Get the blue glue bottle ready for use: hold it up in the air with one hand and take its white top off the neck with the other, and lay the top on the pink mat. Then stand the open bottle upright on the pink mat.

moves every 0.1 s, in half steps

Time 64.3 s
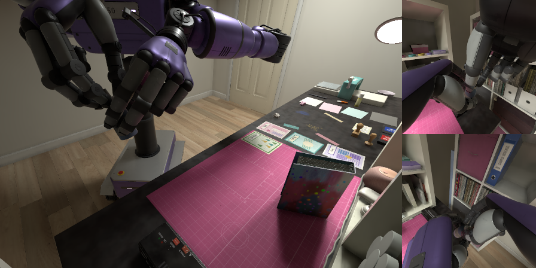C533 R451536342532593484457500410021t527558718i542606720m511606719r483570616l463568604e327471432 L455550340452574453461530587034t526449718i542392719m511386719r482425598l462426589e577526474

Rt500505500i500495500m500495500
Rt500505500i500494500m500494500
Rt499500500i500494500m500499500
Ri500494499
Ri500494500
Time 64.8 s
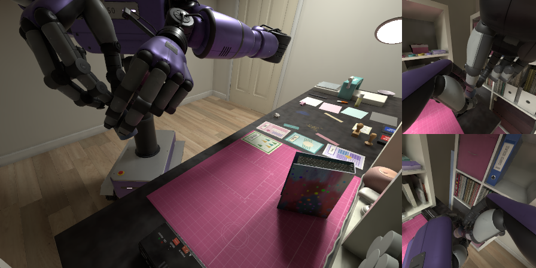C533 R451536342532593484457500410013t526560718i542596719m511603720r483570616l463568604e327471432 L455550340452574453461530587034t526449718i542392719m511386719r482425598l462426589e577526474

Ri500495500
Ri500495500
Rt501508498i499499499m500496499r500500499l500500499
Rt501513496i498498498m499494497r500500495l501501496
Rt501516496i498496498m499493497l501501495
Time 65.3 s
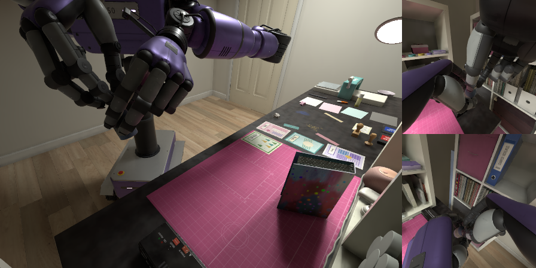C533 R451536342532593484457500410009t527563717i541594719m511602719r483570612l463569601e328471432 L455550340452574453461530587034t526450718i542392719m511386719r482425598l462426589e577526474

Rt501512497i499496498r500500495l501501496
Rt500508498m500495498r500500495l501501496
Rr500501495l501501496
Ri499497499r499501495l500501496
Rr499501495l500501496
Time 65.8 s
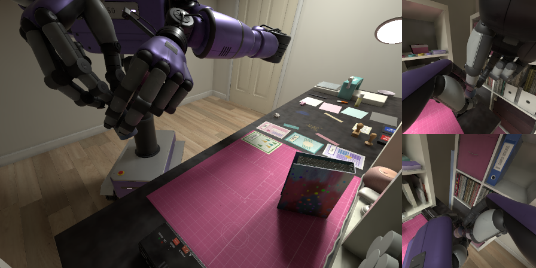C533 R451536342532593484457500410008t527563718i541594719m511602719r483571604l463571594e328471432 L455550340452574453461530587034t526450718i542392719m511386719r482425598l462426589e577526474

R499498503497492502500
R501498502484456509500r500501496l500501496
R498498501473422513500t500510497i499496499m500494498r500502497l500501497
R494496501470414512500t499509497m500495498r500502497l500501497e387534479
R494496501473418508500t499511497m500495498r499502498l500501499
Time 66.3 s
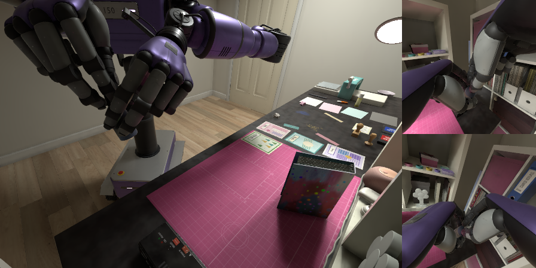C533 R451536342529594484512480403008t527563718i541594719m511601719r483573599l462572589e311472429 L455550339452574453461529587034t527449718i542391719m511386719r482425598l462426589e577526474

R499496503478428506500t499513496i499495498m500494497r499503498l500501499
R499498503483442503500e442526496
R496498500484454500500
R497494502486458499500e472524495
R497494502487460501500
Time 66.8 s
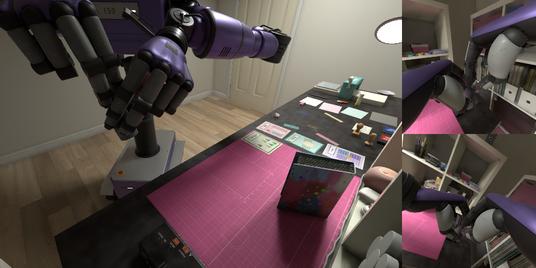C533 R451536342530594484559469426008t527563718i541593719m511601719r482575598l461573589e296474429 L455550340452574453461529587034t527449718i542391719m511386719r482425598l462426589e577526474

R498494501488462502500
R500498500488464502500
R499498498489466501500 L499498503
R497496499489468501500
R498496501489466501500e516568491
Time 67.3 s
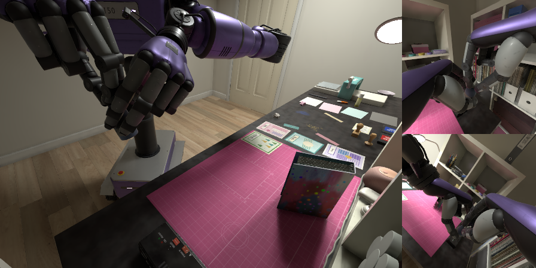C533 R450536342530594484582466455008t527563718i541593719m511600719r482575598l461573589e293482427 L455550339452574453460529587034t527449718i542391719m511386719r482425598l462426589e577526474

R501496502488466502500 Le488506486
R503498501489462504500
R503492501486460503500t497513496
R501502506487458505500
R504502503487460505500
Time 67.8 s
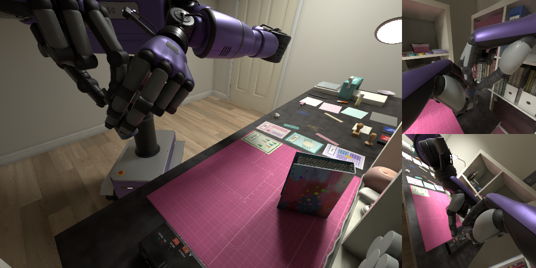C533 R450536342532593483594466493008t527563718i541593719m511600719r482575598l461573589e299494426 L456550339452574453460529587034t528449717i542391719m511386719r482425598l462426589e577526475

R504498503490462506500
R503496505492470507500
R503496505494480506500
R502498503496486505500
R501498502496486505500e573492507
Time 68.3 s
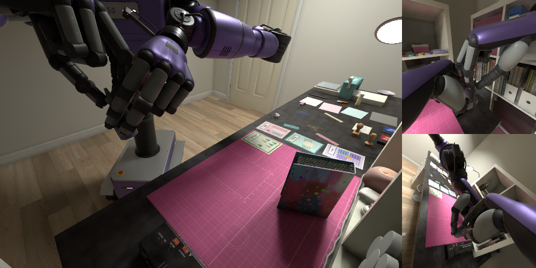C533 R450536342533593484594470518008t526563717i541593719m511601719r482575598l461573589e311498426 L455550340452574453460529587034t528449717i542391719m511386719r482425598l462426589e577526475

R501498502496484505500
R500496504494484506500e576478512
R501498506494484506500
R500496504493486504500
R501498506495484503500e594476520
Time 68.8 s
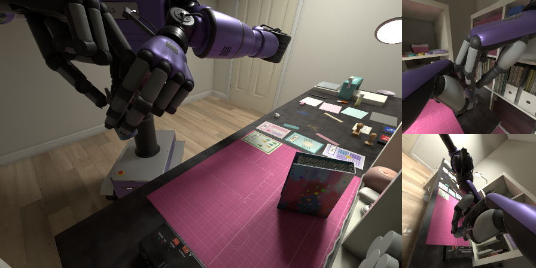C533 R451536342533593485590474534008t526563717i541593719m511601719r482575598l461573589e321494427 L455550340452574453461529587034t527449717i542391719m511386719r482425598l462426589e577526474

R498498505494484506500
R498494508494484506500
R497496515496486505500
R495492516
R493484516
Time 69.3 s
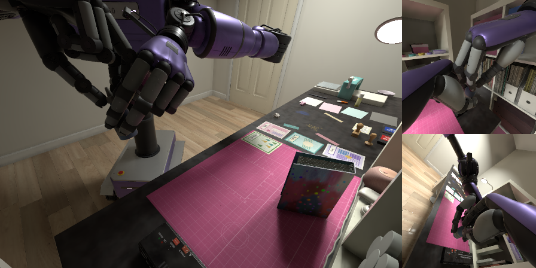C533 R450535342533593486586477546008t526563717i541593719m511602719r482575598l461573589e334489430 L455550340452574454461529587034t527449717i542391719m511386719r482425598l462426589e577526474

R488474516
R487466519 L497498504499500498500
R485462518t499511497i500498499m499494498
R483468514498502501500t499510497
R487480514t499508498i500499500m500494498 L501496502
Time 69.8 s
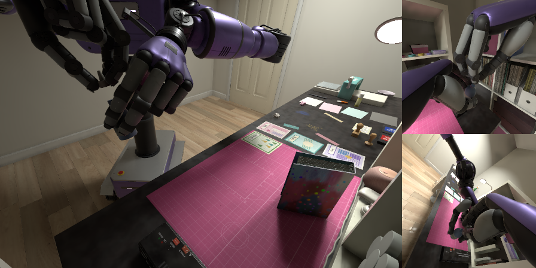C533 R448527344531594484587478545008t525564717i542593718m511603720r482575598l461573589e329485430 L455550340452574453461530587034t527449717i542392719m511386719r482425598l462426589e577526474

Rt499509497m500493497
Rt499508497
Rt499508498m500494497
Ri499498499 L508500509500498500500
L529508523500492504500
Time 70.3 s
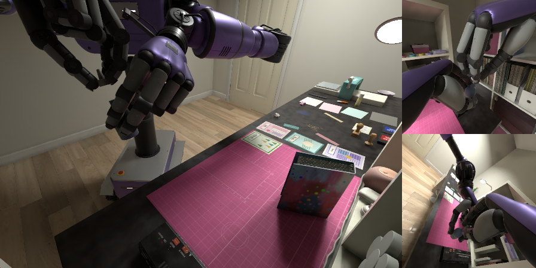C533 R448527344532594485586478545008t525563717i541593719m511603719r482575598l461573589e328485429 L456550341453574453460529587034t527449717i542392719m511386719r482425598l462426589e577526475

R496498509500500500500 L554520539499484507500
L574530550499480510500t499479494i498510497
R501502511500502500500e544496512 L583536554501478511500e535506558
R511514515500508500500t500510497m499493497 L589536556501478511500e534496561
R521524518503514501500t500512496i499497499m499492497 L590534555503478510500
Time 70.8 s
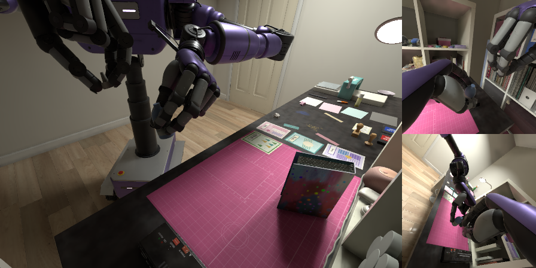C533 R449530345530594485588478542008t525564717i541593719m511603719r482575598l461573589e327484429 L477558354456569443441525576034t526449717i542392719m511386719r482425598l462426589e588527492

R532540524504520500500 L592538554505480509500
R545552527506524499500 L593538551505480509500
R553564532508528498500m500491497 L593538551505478509500
R557570537508532498500e491544496 L595534550504478507500
R559572540507532496500e496536497 L595534550502480508500e522470552
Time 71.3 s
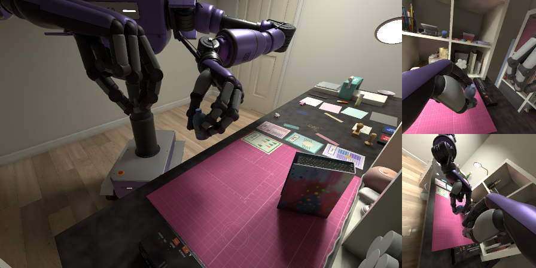C533 R462547351523596486597479515007t525564717i541593719m511603720r482575598l461573589e321490428 L502568367461565435425518563034t526449717i542392719m511386719r482425598l462426589e597521514

R558570538507530496500e504536500 L596534549502480508500
R558570538507530496500e514534501 L595534550504478507500
R558572538507530496500e523528503 L595536550505478509500
R558572538505528497500e534538504 L596534549504480507500
R558570538505528497500e541560504 L596532549504480507500t502478495i499509498m499514495
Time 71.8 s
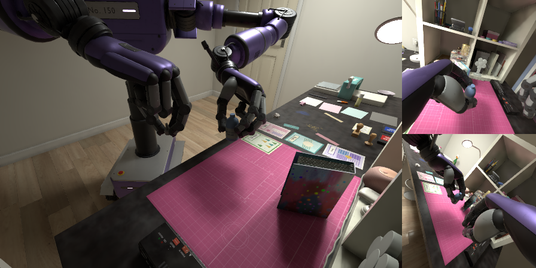C533 R478567360519598490597480485007t525564717i541593719m511603720r482575598l461573589e325492428 L528577379468562429413510548034t526449717i542392719m511386719r482425598l462426589e602507532

R559576540505528497500e541582507 L596534549504480507500
R558578538503526498500e547590510 L596536549504478507500
R558576538503524498500e556586514 L595532547504480507500
R558572538503524498500e557580520 L586526543504482507500
R557574539502524499500e560588526 L571522536503484505500
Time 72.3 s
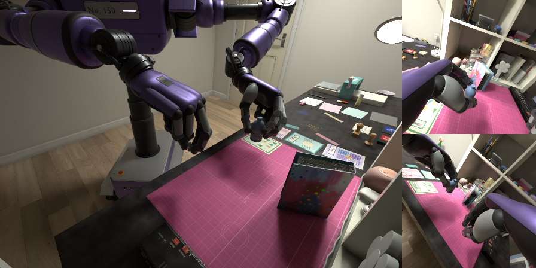C533 R493588369516599494590483460007t525564717i541593719m511603720r482575598l461573589e337508431 L553586391474560424406502533034t526449718i542392719m511386719r482425598l462426589e603493545

R553578537502522499500e560580528 L547518526504488503500
R548572533502518499500e561564530 L523508512
R542558529499514498500e556564530
R533546525499510498500e544560530 L499496503
R522538520499508498500t500510497m500490495e534546524
